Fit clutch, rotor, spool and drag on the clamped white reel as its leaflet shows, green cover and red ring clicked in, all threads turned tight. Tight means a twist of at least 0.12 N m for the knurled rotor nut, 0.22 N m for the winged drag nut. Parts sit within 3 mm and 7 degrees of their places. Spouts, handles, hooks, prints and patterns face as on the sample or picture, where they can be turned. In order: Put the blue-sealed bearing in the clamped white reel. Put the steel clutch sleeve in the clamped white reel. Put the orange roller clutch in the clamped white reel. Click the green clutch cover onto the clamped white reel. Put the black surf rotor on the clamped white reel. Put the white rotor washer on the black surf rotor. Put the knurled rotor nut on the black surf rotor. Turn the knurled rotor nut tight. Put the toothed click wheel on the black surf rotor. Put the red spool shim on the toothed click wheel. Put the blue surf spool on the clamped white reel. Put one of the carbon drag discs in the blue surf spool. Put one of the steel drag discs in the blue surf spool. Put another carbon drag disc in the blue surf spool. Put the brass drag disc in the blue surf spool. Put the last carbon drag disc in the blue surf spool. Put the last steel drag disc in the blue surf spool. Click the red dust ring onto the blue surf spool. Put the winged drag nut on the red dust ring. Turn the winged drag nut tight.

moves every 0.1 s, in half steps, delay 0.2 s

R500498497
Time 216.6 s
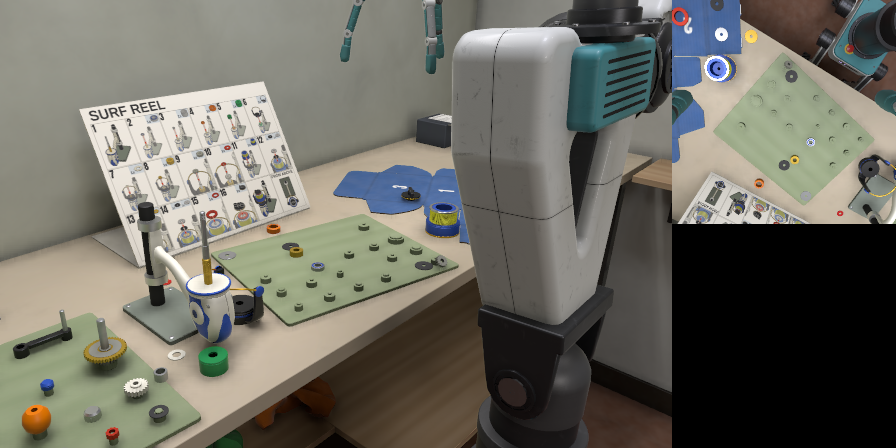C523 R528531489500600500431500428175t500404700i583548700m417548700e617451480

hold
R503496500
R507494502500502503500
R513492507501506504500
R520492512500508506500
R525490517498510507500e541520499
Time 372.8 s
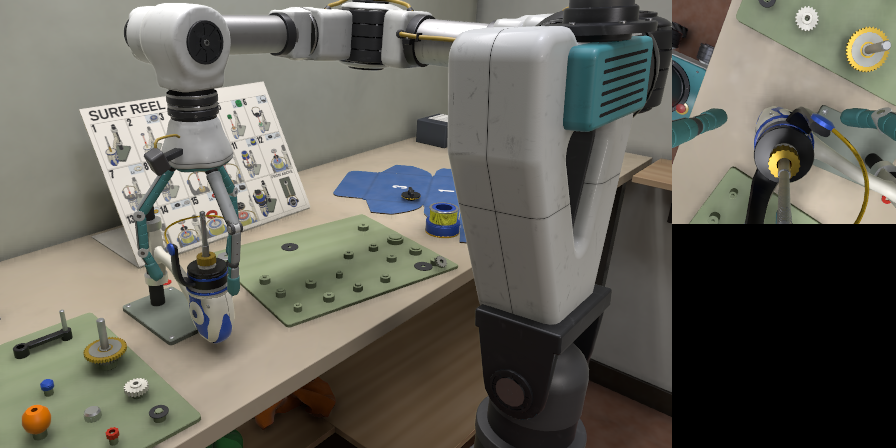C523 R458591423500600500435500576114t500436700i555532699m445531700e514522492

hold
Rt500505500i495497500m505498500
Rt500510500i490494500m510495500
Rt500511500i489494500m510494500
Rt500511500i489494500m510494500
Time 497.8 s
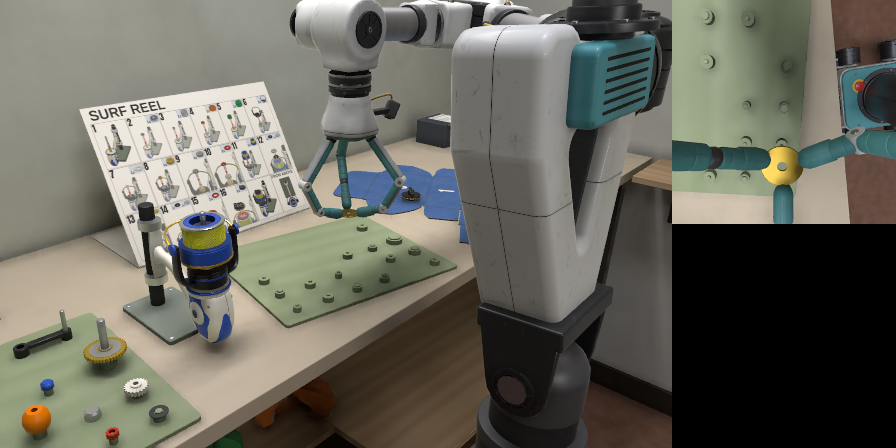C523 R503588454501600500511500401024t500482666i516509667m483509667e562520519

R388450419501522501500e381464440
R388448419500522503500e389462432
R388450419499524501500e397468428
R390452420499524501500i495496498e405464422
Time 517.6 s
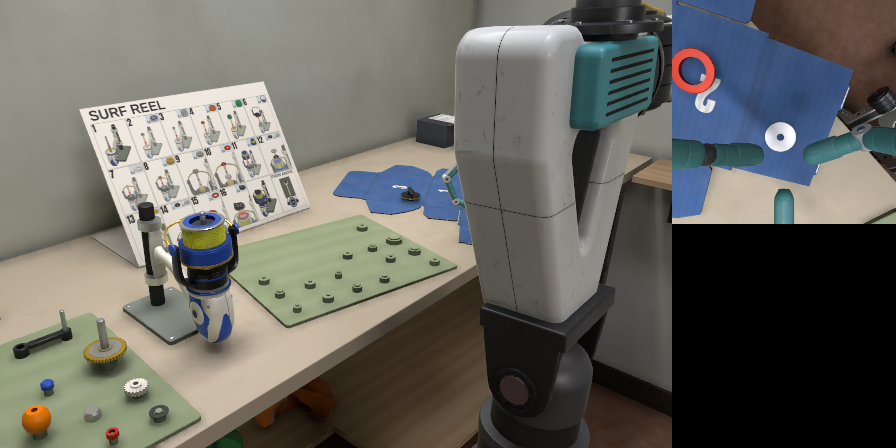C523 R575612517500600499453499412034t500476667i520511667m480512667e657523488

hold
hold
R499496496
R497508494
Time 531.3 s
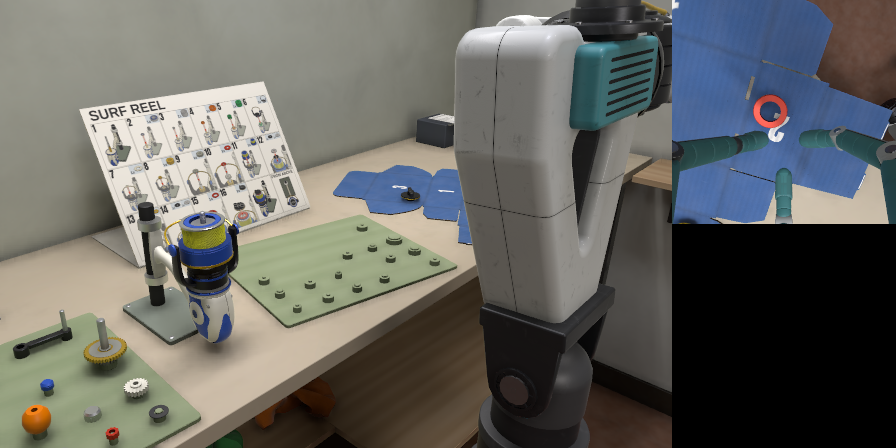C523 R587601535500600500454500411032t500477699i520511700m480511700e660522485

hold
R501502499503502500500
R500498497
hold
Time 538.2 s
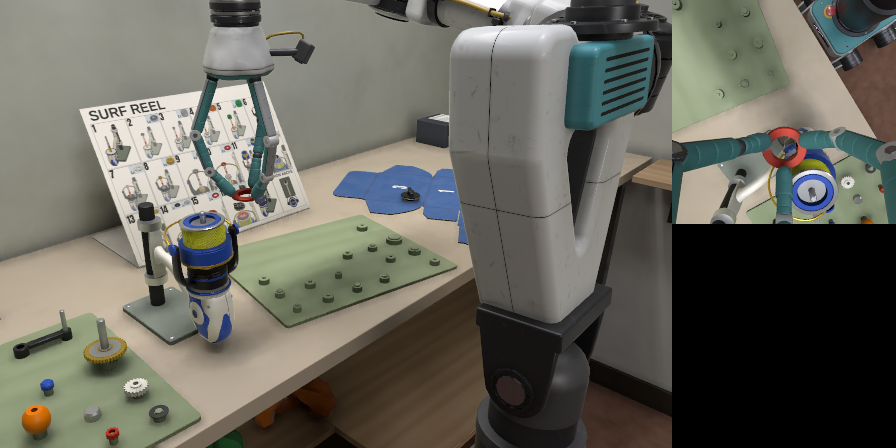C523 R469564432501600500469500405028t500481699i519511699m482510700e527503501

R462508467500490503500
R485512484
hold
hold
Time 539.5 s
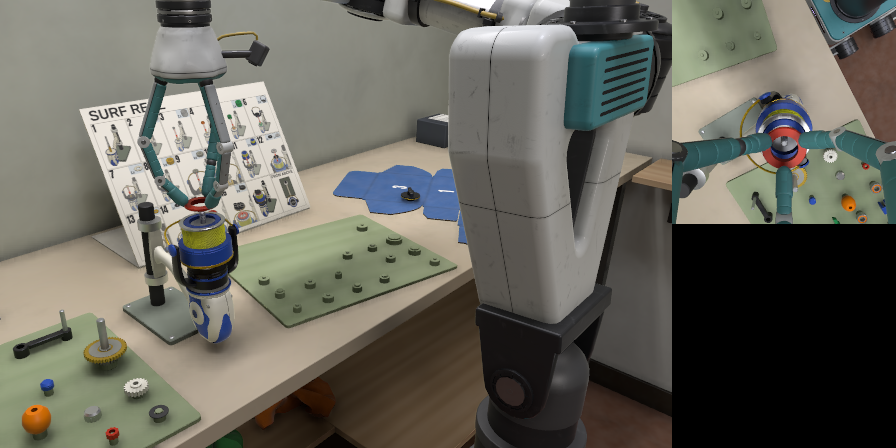C523 R458564423500600500475500403028t500481699i519511699m482510700e515502490

R501510499
R501516499
R501520499
R501520496
R501518496
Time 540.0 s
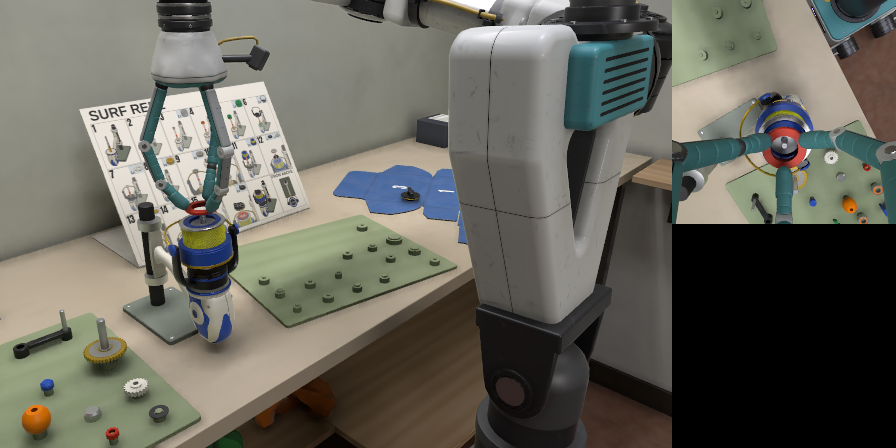C523 R458566423500600500475500403028t500481699i519511699m482510700e515503490

hold
R500504497500498500500
hold
hold
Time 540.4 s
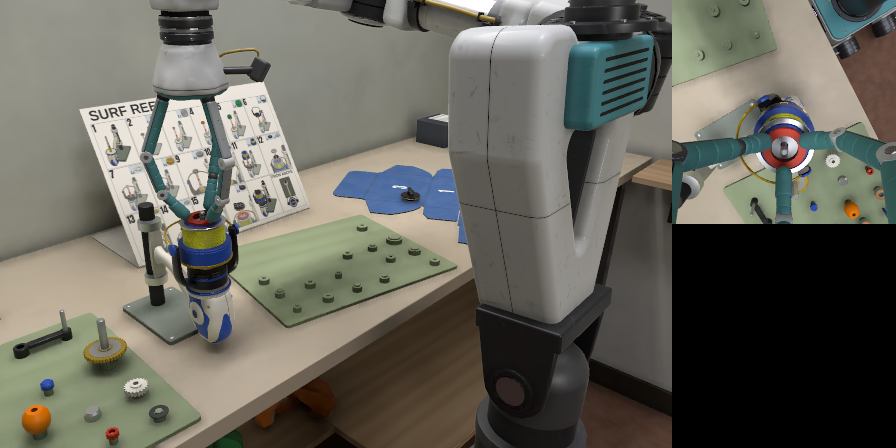C523 R458569423500600500475500403028t500481699i518512699m482510700e515505490

hold
R500506497t500515495i481488493m521488492
R500512497t500519494i477485491m525486490
R500518497i476485491
R500522497t500520493i475484490m527485489
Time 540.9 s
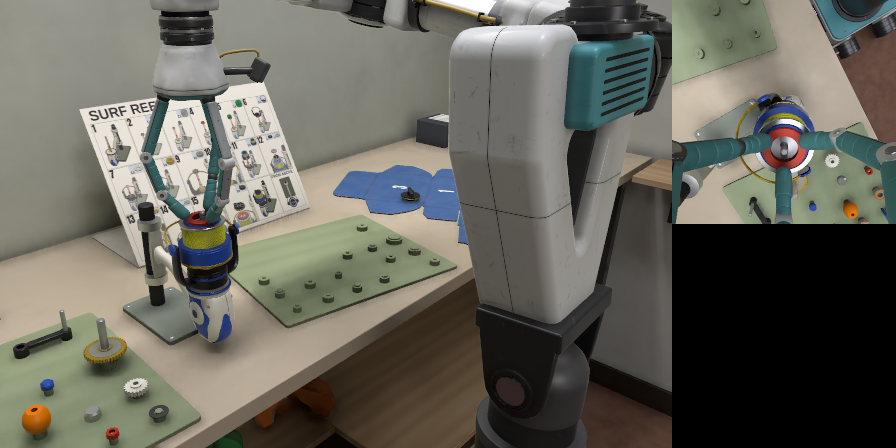C523 R458569423499600500476500403028t500481699i518512699m482510700e515505491

R500528497
R500532497
Rt500524492i471481487m532482486
R499530499t500529489i465477483m539479482
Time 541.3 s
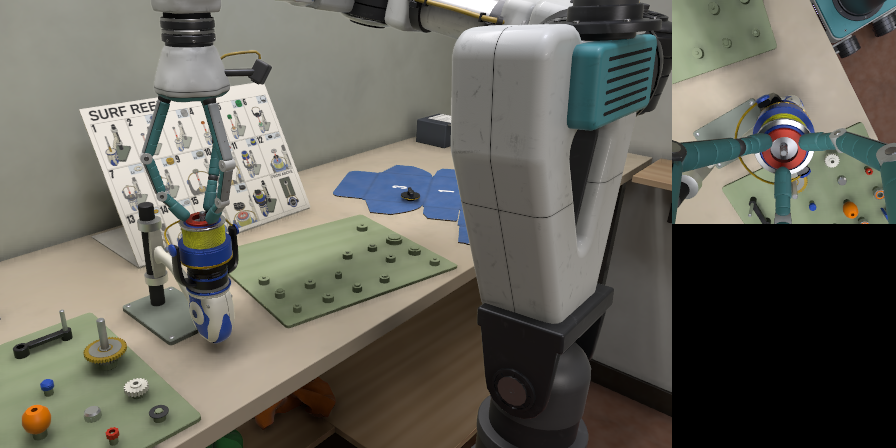C523 R458569423499600500476499403028t500481698i517512699m481510700e515505491

Rt500534486i460474479m544476477
Rt500535486i459473478m546476476
Rt500536485i458472477m548475475
Rt500537484i457471475m550474473
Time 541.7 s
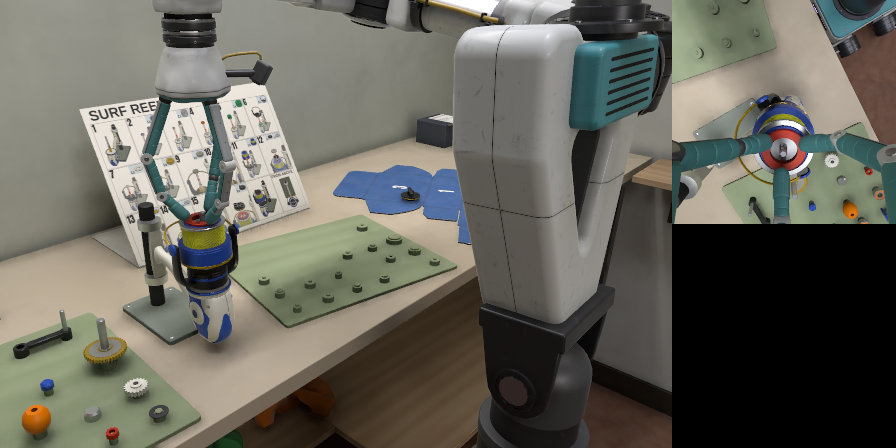C523 R458569423499600500476499403028t500481698i516513698m480509699e515506491

R499524499t500531489i465475482m542479480
R499512499t500525492i472479487m535483485
R497504497t500520494i477482490m531486488
R497498497t500517495i481484492m527488490
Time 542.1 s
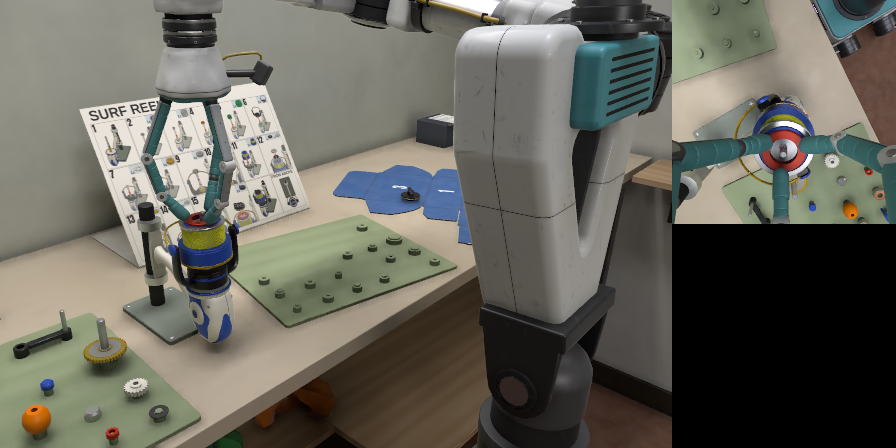C523 R458569423499600500476499403028t500482698i515514698m479509699e515506491

R499494499t500515496i483486494m524489492
R499490499t500514497i485487495m522490493
R500488497t500513497i486488495m520491494
R500490497t500512497i486489495m519491494
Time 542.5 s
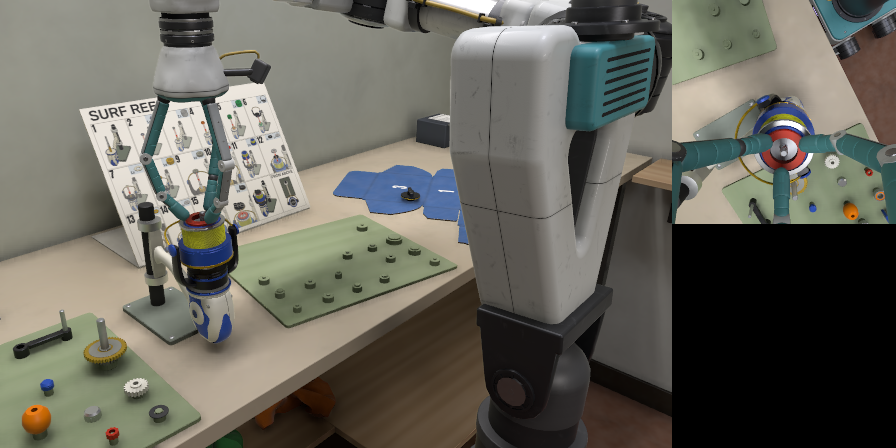C523 R458569423500600500476500403028t500481698i516513699m480509700e515505490

Rt500511497i487489495m518491494
Ri487490495m517492494
hold
Ri488490495m516492494
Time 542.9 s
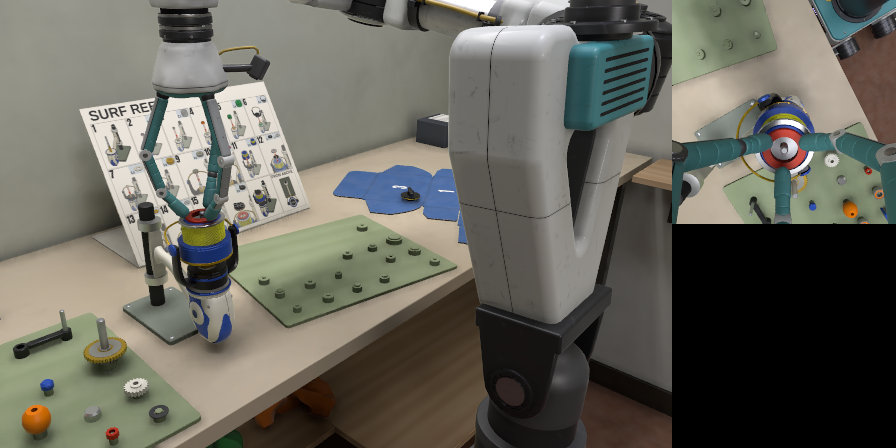C523 R458568423500600500476500403028t500481699i517512699m481510700e515505490

Rt500510497m516492495
R500502497i488491496
R500504497
hold
R500502497
hold
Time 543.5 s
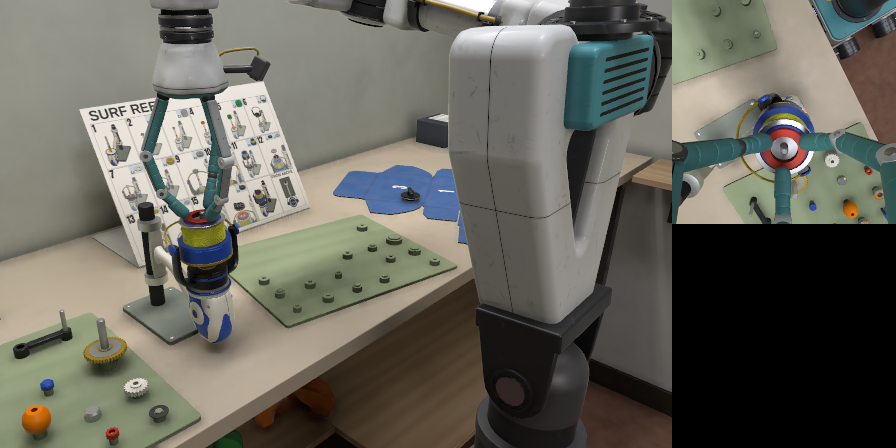C523 R458569423500600500476500403028t500481699i517512699m481510700e515505491

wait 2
Rt500508497i490492496m514493495
Rt500502499i496495498m507497497
Rt500496501i503499500m500501499
Rt500494501i505501500m497503500
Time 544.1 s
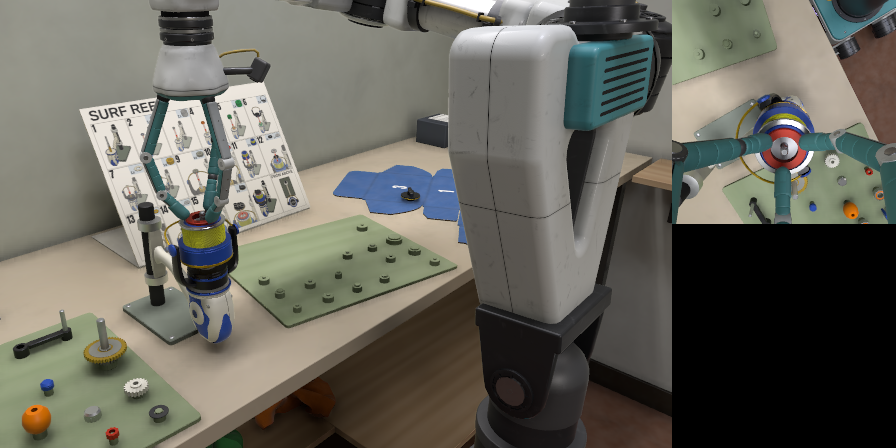C523 R458569423500600500476500403028t500481699i517512699m481510700e515505491

Rt500494500i505502500m496504500
Rt500497500i503502500
Rm499501500
hold
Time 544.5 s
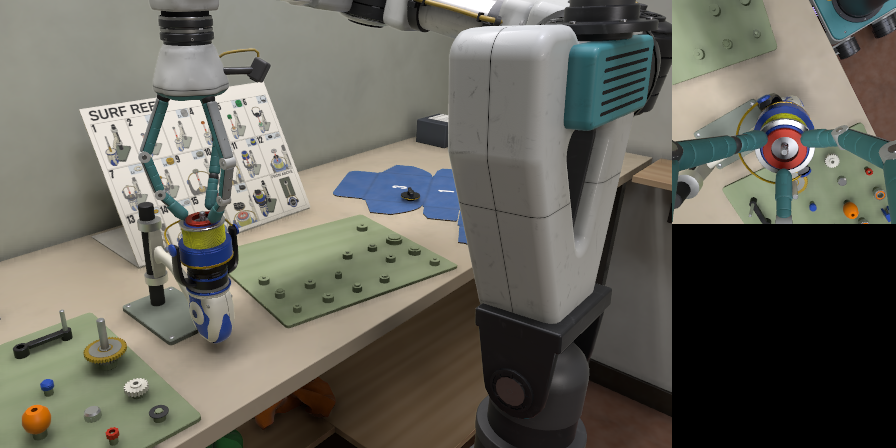C523 R458569423500600500476500403037t500475699i522512699m479512700e515505491

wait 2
R507486507500506500500t500494500i505503500m495503500
R514474523500512500500t500492500i507504500m493504500
R532476556500514500500m494503500
R551490587501510499500
R563504611501508499500
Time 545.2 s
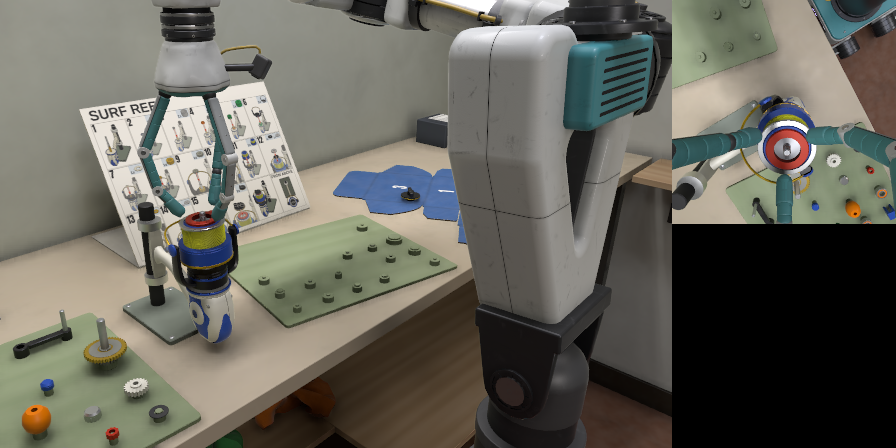C523 R459567424500600500473500404049t500469700i527516699m474516700e517504492

R567510621500506500500
R569514620500506500500
R570518619
R572522617501504499500
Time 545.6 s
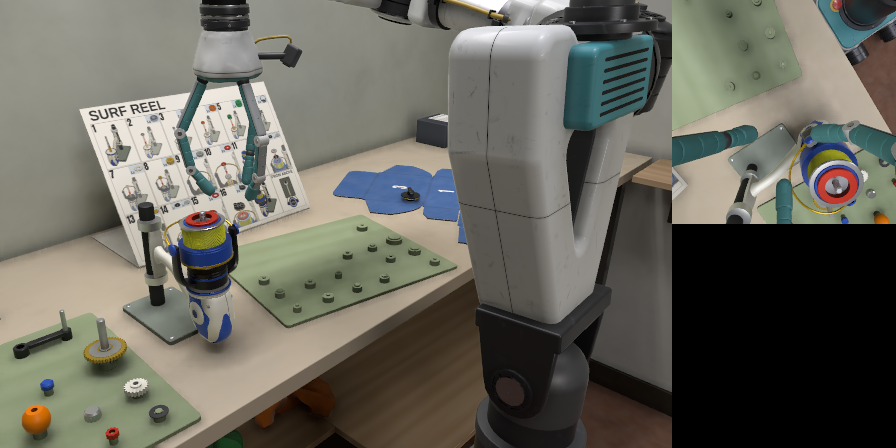C523 R468567441500600500468500405054t500467700i529517699m471517700e531505504

R572524617501504499500
R572526617501504499500
R572530614501504499500
R573532613501504499500
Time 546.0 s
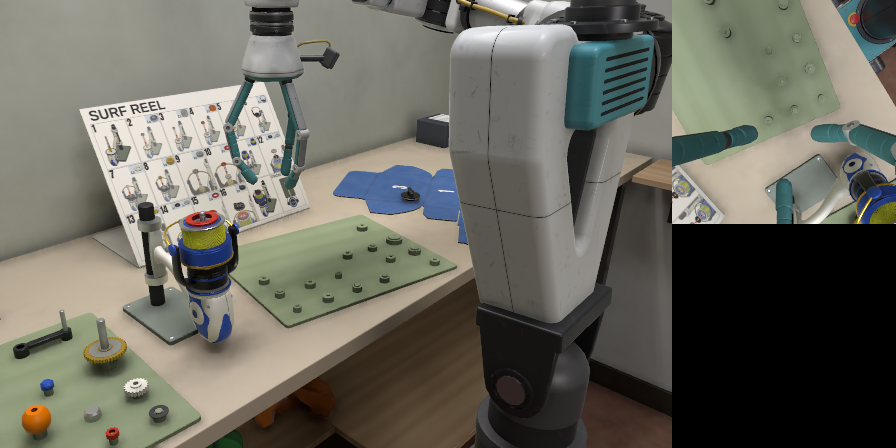C523 R480570462499600500465499406054t500467700i529517699m471517700e550510515

R575534612501504499500
R575536612501504499500
R575536612501504499500
R575536612501504499500
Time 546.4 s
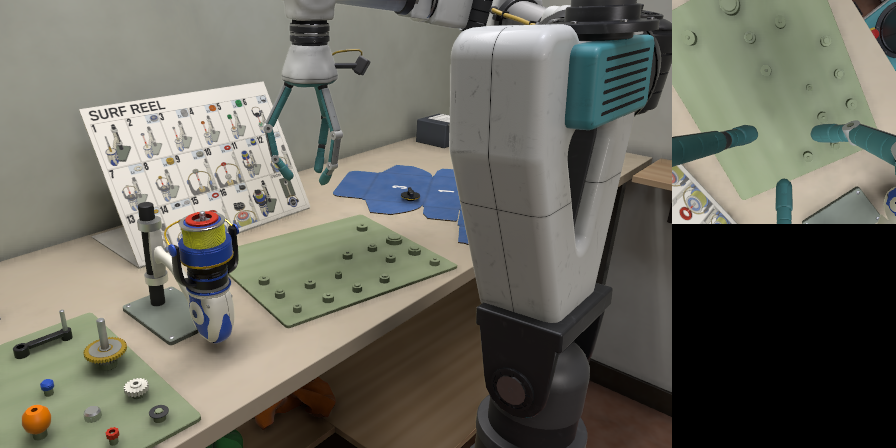C523 R492576482499600500463499407055t500467700i529517699m471517700e571515521

R575536612501504499500e610518496
R575536614501504499500e606514492
R573534613500504500500
R573534613500504500500
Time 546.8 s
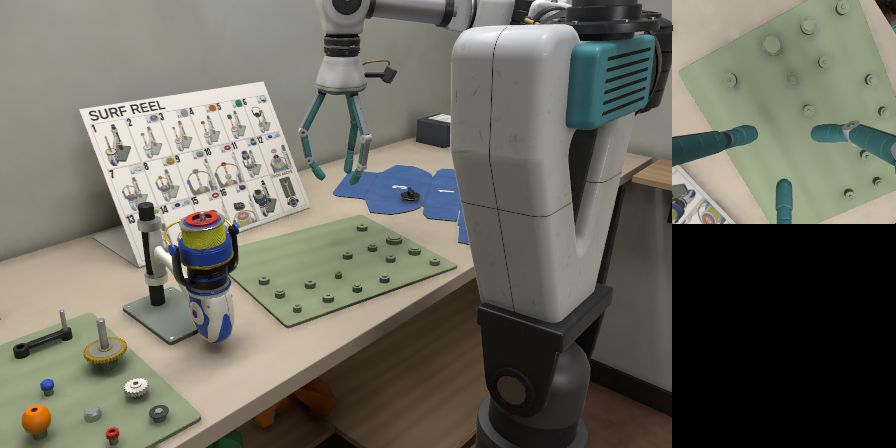C523 R505582501500600500461500408055t500467700i529517699m471517700e591519522

R572532614
R572532614503504500500
R570530616503504500500
R572530617503504500500
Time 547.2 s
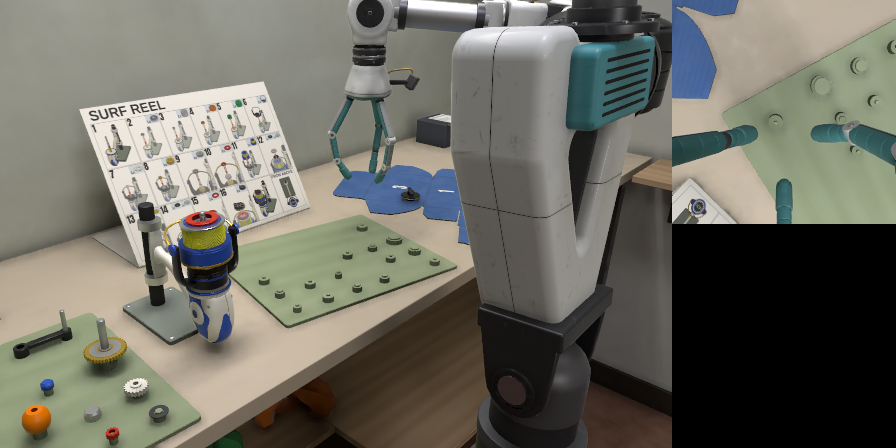C523 R517589521500600499459499409055t500467700i529517699m471517700e606522519

R572530617
R570532616503504500500e531504489
R572532614501504499500
R567530610501506499500
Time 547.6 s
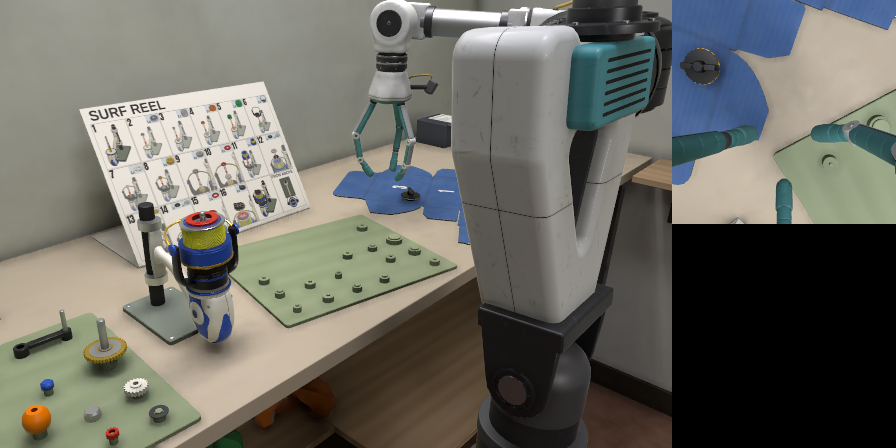C523 R529594541500600499457499410055t500467700i529517699m471517700e615524517

R562530599501506499500
R545532573503508500500
R528532543503508500500
R512524519
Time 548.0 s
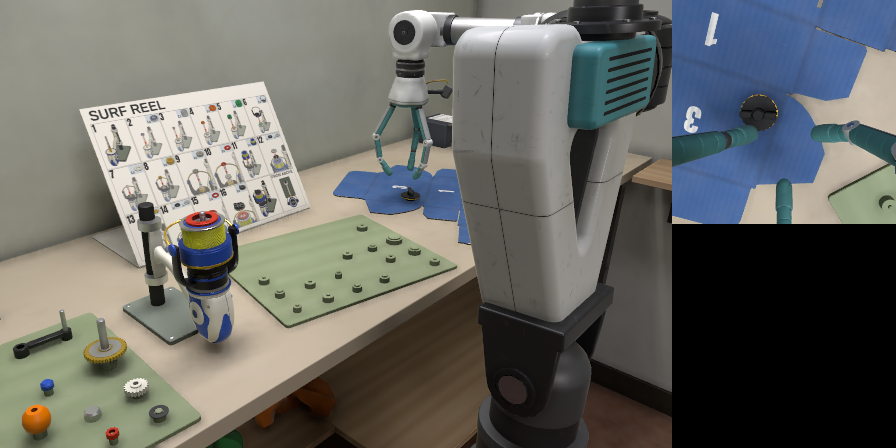C523 R541600560500600499455499411055t500467700i529517699m471517700e618525516

hold
hold
hold
hold
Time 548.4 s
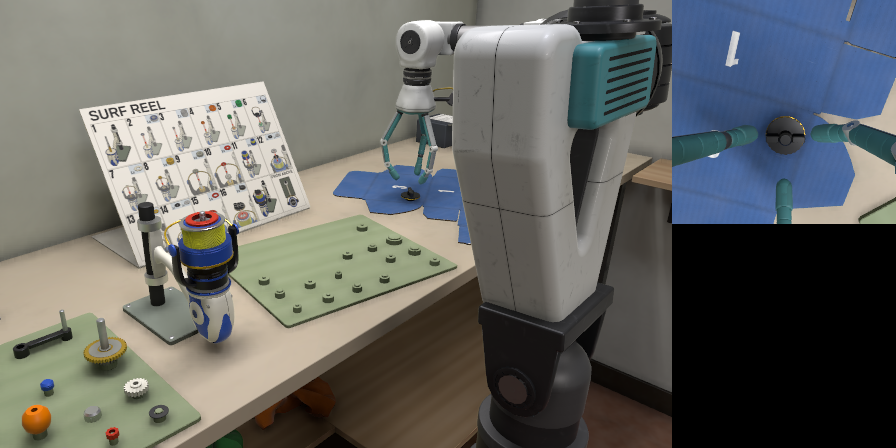C523 R544605566500600500452500413055t500467700i529517699m471517700e618526516

hold
hold
R500494497
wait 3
R500518494
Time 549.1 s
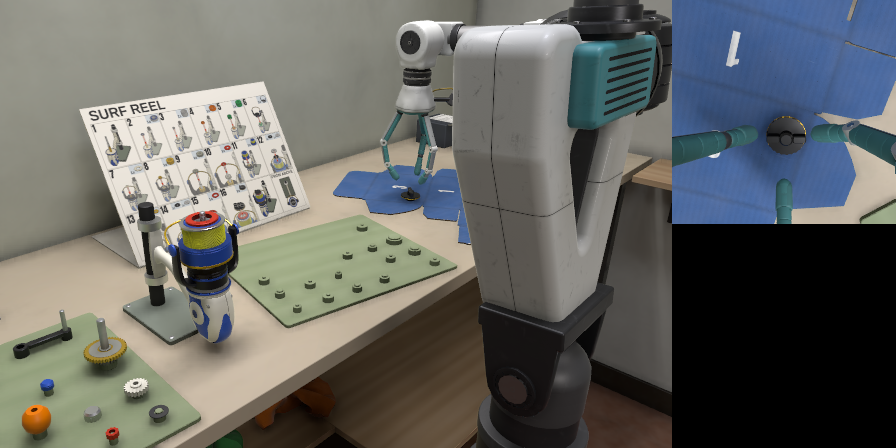C523 R544605566500600500451500413055t500467700i529517699m471517700e618526516

R499538493
R500550492
R499546496
R500536497
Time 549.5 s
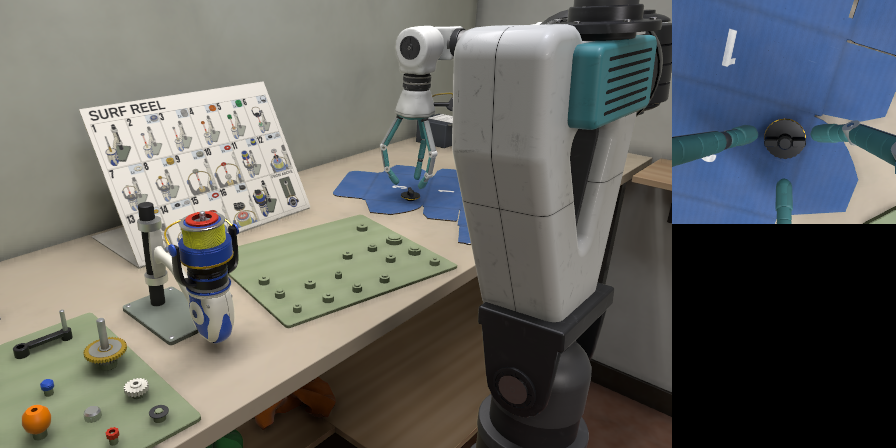C523 R544609566500600500451500413055t500467700i529517699m471517700e618527516

R500528497
hold
R501506496
hold
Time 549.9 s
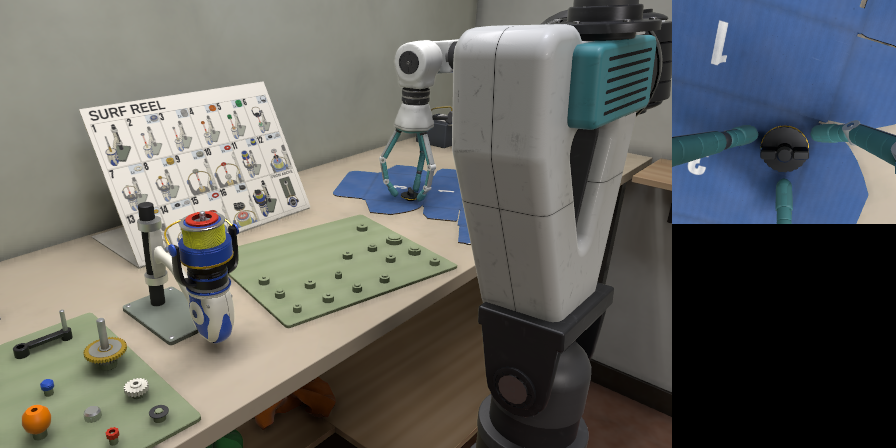C523 R544615566500600500451500413055t500467700i529517699m471517700e617529516

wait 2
Rt500505500i496497500m504497500
hold
Rt500505500i496498500m505497500
Rt500505500i496498500m505498500
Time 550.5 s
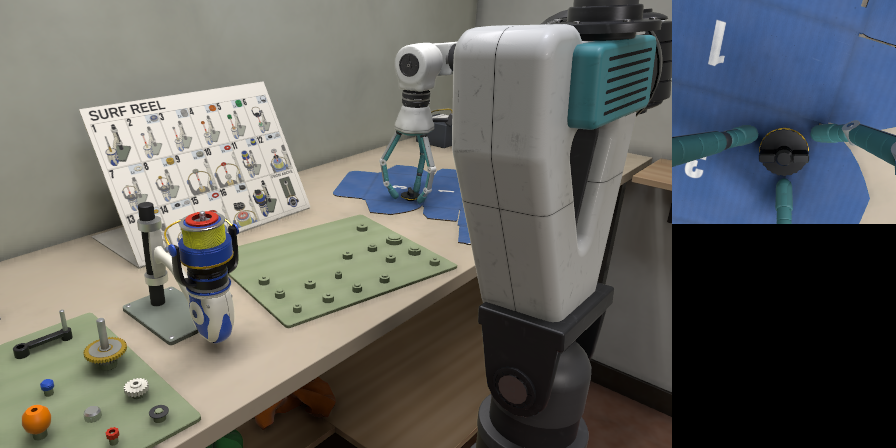C523 R544616566500600500451500413052t500468700i529517699m472516700e618529516

Rt500505500i496498500m505498500
Rt500501500i496498500m501500500
Rt500504498i494496498m506496498
Rt500510497i487493496m513492496
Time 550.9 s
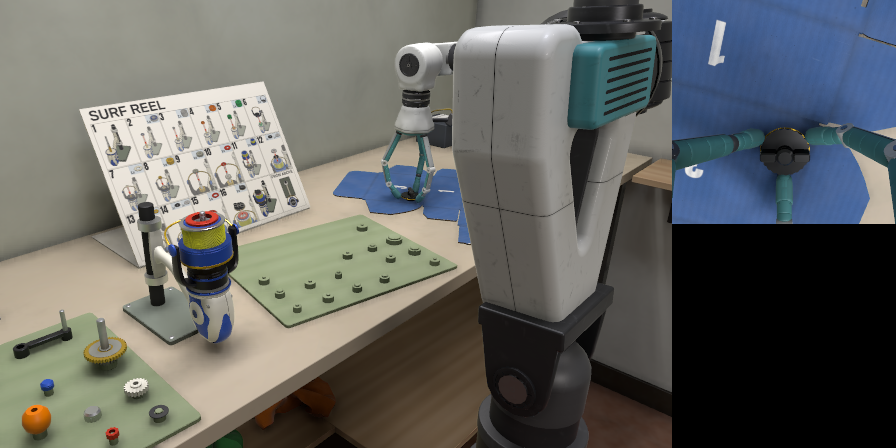C523 R544616566500600500451500413042t500474700i524514700m477514700e618529516

hold
Rt500511497i486492496m515492495
Rt500511497i485491495m517491494
Rt500513497i483490494m519490494
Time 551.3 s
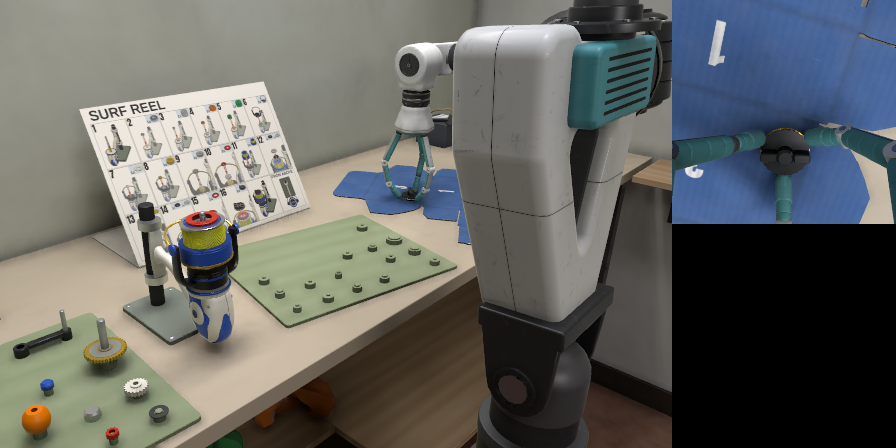C523 R544616566500600500451500413039t500475699i523514699m477513700e618529516

Rt500512497i482490494
hold
Rm518491494
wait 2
R500484497
R499472496
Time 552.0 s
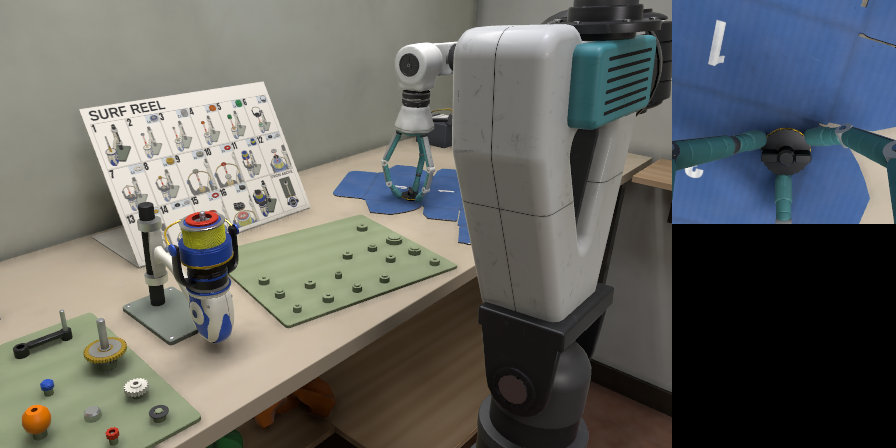C523 R544616566500600500451500413038t500476699i523513699m478512699e618529516

R499454496
R495444489i481491494m519492494
R477438461500490500500
R456440429500476500500
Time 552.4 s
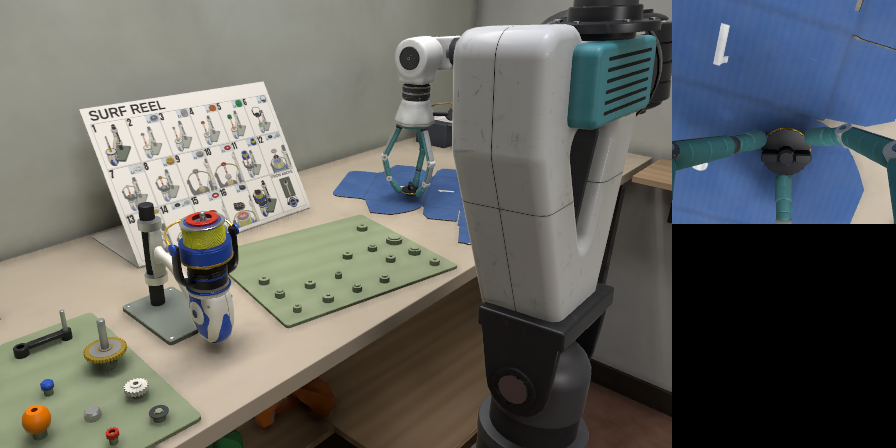C523 R544612566500600500451500413038t500476699i523513699m478512699e618528516

R439448403500464500500e490484504
R432454393499456499500
R428458388499454499500
R427462384499456499500
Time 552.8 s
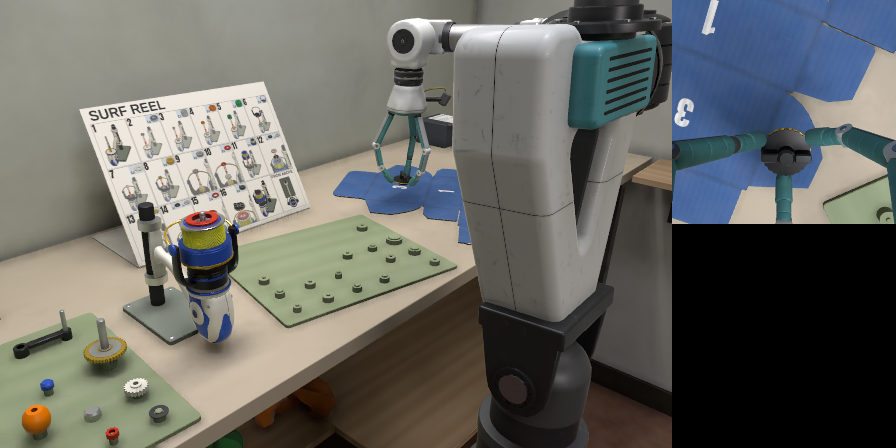C523 R537602555500600501464501407038t500476699i523514699m478513699e618526516

R426462383500456500500
R427460381497458500500
R427460381497456500500e447488515
R430460381497456500500m519493494
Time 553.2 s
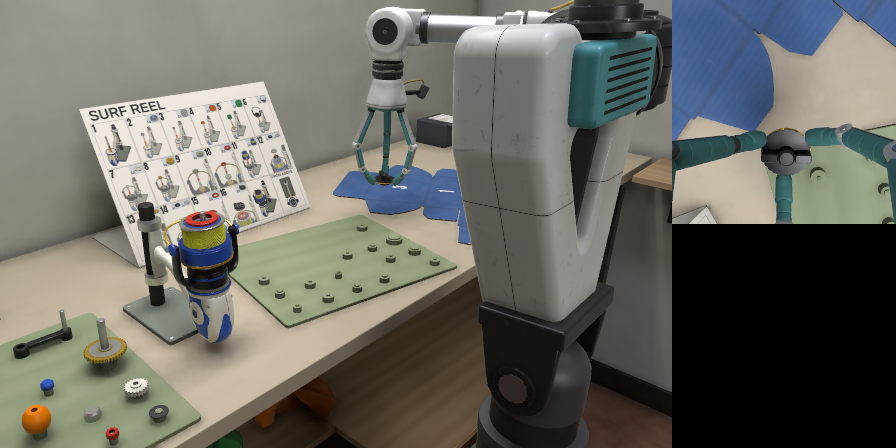C523 R525596536501600501489501401038t500476699i523514699m478513699e613524518

R430462381500456500500
R431460380500454500500
R431460380500454500500
R433460379499452499500
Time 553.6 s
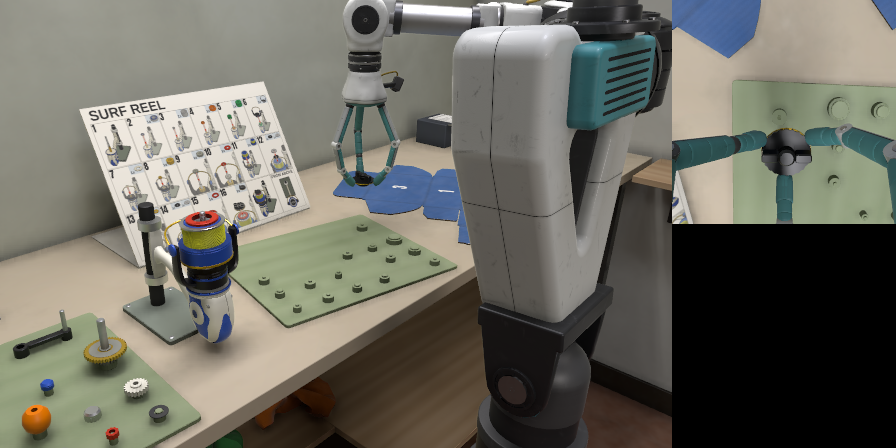C523 R513590516501600500515500401038t500476699i524514699m478513699e602522520

R433460379499452499500e407478504
R434460377499452499500
R433460379499454501500t500511497m518490494
R433460379499454501500
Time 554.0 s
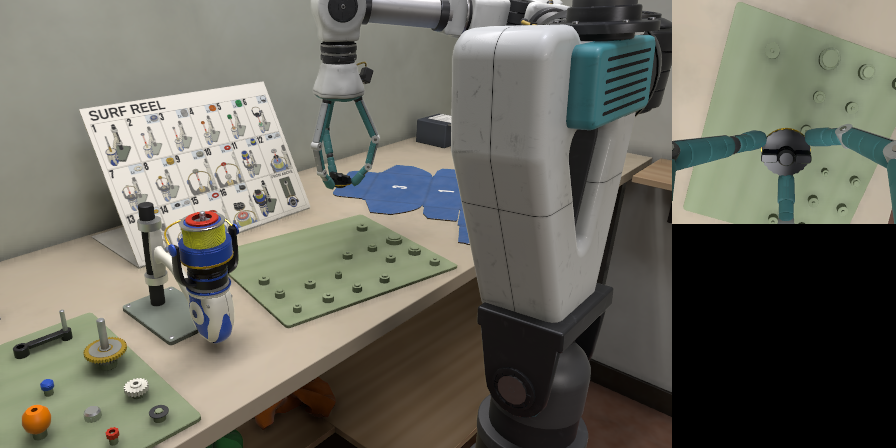C523 R501584496501600501542500409038t500476699i523514699m479515699e586519522

R434460380499456501500
R433460379500458500500
R433460379500458500500
R430462379500460500500
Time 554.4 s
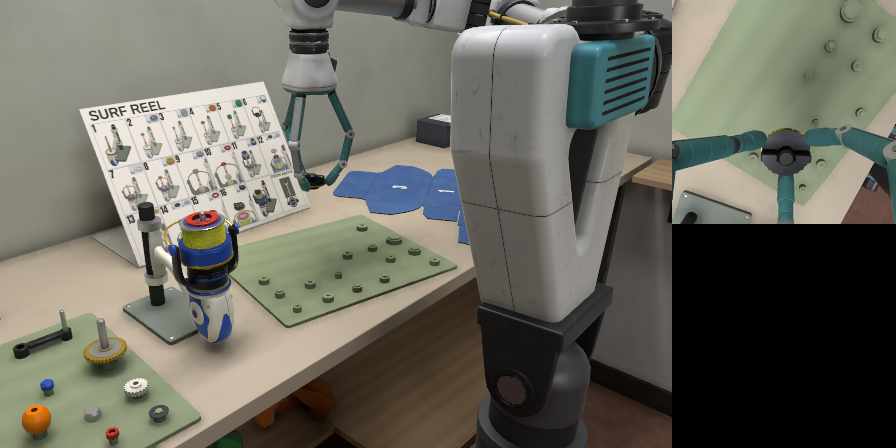C523 R490577476501600500564500423038t500476699i523514699m479514699e567515520

R430462379497460500500
R431464380497462500500i480491494m517489495e388472444
R430464381500460500500e394470439
R430464381500460500500
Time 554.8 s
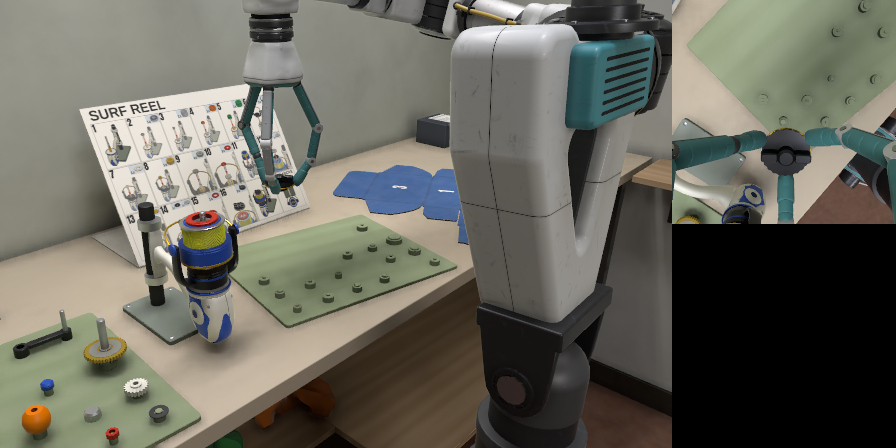C523 R478571456501600500580499441038t500476699i523514699m479514699e546512513

R433464384500456500500i482490494m519490494
R437468391499454501500t500509498i485491495m517492495
R444474401499454501500t500506499i488493496m515494496
R450480414499456501500t500508498i486492495m517493495
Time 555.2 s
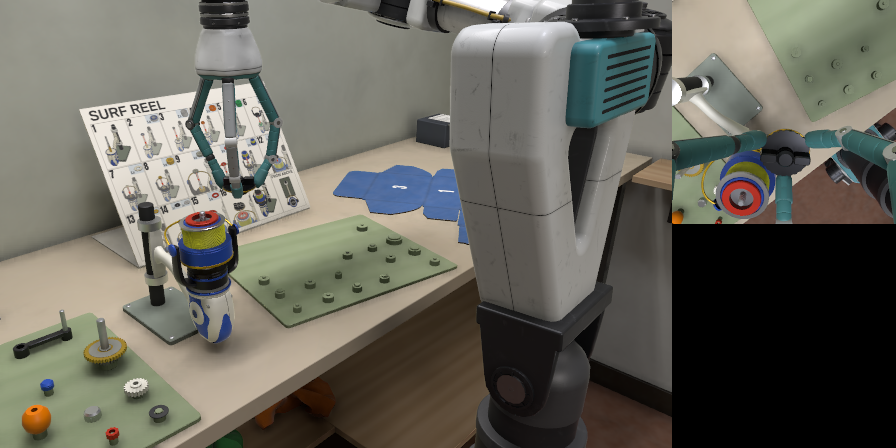C523 R466565437502600501592498462038t500476699i522515699m477513699e527506501

R466496439499468501500t500510498i484491495m518492495
R481512463499480501500t500512497i483490494m520491494
R492516483
Rt500507499i488493497m514494496
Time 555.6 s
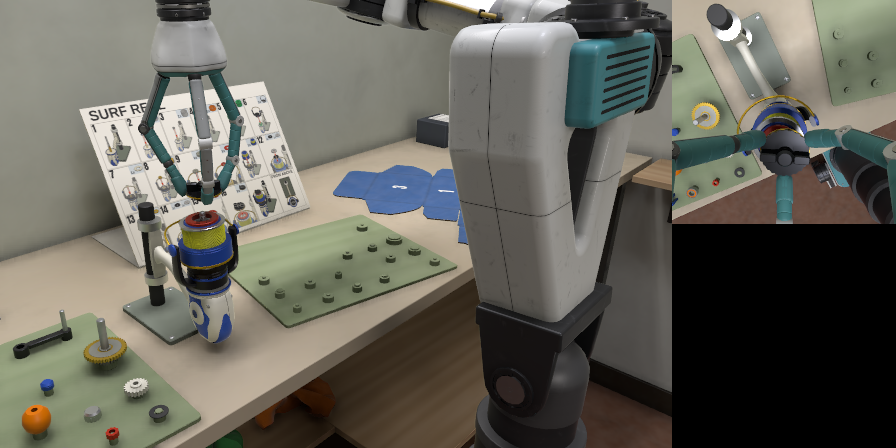C523 R458563424502600500599498484039t500475699i522514699m478513700e515504490

hold
R500500497501500501500i488494496
Rt500508498i487494496
hold
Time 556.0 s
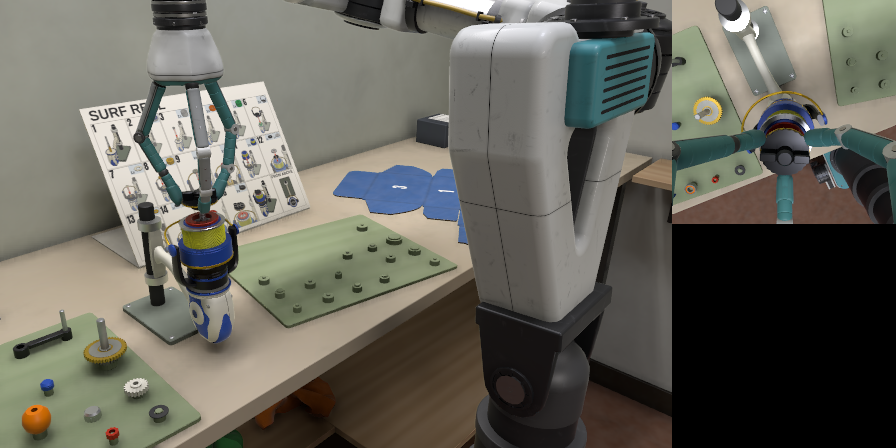C523 R458565423501600500599499487039t500475699i523514699m478514699e514506489

R501500499
R503506497499500501500
R503510497
R503512497
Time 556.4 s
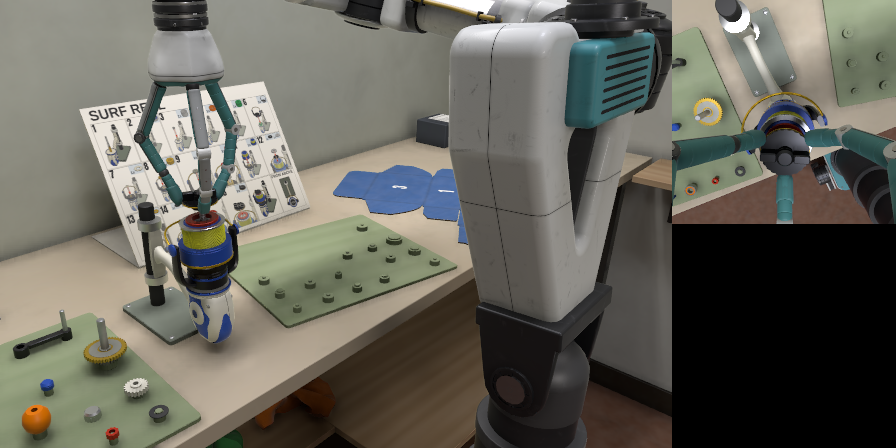C523 R458565423501600500599499487039t500475699i523514699m478514699e514506489

R500510497
R500506497
hold
Ri488493496m513493496
